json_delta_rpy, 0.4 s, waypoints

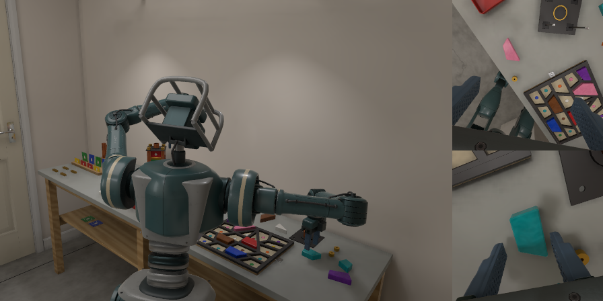R 340 -454 50, -1 1 -100, 85 -52 -1, 54. L 477 149 374, 0 0 -100, 35 -94 0, 110. Base. Camera -940 -361 764, 94 21 -26, 22 -97 4

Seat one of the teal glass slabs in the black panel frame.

{"right": {"position": {"x": 0.4, "y": -2.0, "z": -33.4}, "rotation": {"roll": 0.0, "pitch": 0.0, "yaw": -0.5}}, "left": {"position": {"x": 0.0, "y": -0.1, "z": 0.0}}}
